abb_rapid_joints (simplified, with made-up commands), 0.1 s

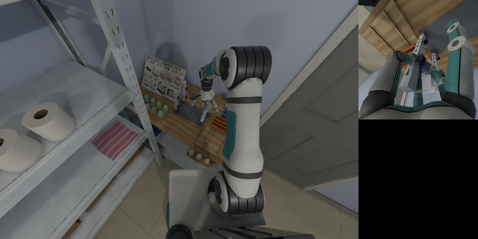R joints 1 38 96 -9 51 38, 608 -36 236, -8 -12 -99, 84 -54 0, 16, tips 0 -17 147, 89 -29 145, 9 12 146, -9 12 147, -90 -29 145. Torso joints 857. Base. Camera 15 183 952, 57 -4 -82, -6 -100 0
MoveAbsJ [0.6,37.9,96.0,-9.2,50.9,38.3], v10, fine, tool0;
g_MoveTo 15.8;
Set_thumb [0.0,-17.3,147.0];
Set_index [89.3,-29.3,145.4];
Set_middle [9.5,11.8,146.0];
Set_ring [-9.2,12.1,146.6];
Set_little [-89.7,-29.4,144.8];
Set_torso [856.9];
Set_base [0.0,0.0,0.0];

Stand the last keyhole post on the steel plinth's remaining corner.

MoveAbsJ [0.6,38.5,95.9,-9.3,50.5,38.5], v30, fine, tool0;
g_MoveTo 1.1;
Set_thumb [0.0,4.7,133.0];
Set_index [89.2,-29.4,145.5];
Set_middle [7.3,-3.1,138.1];
Set_ring [-7.2,-4.8,137.7];
Set_little [-89.3,-29.3,145.0];
Set_base [0.0,-0.1,0.0];
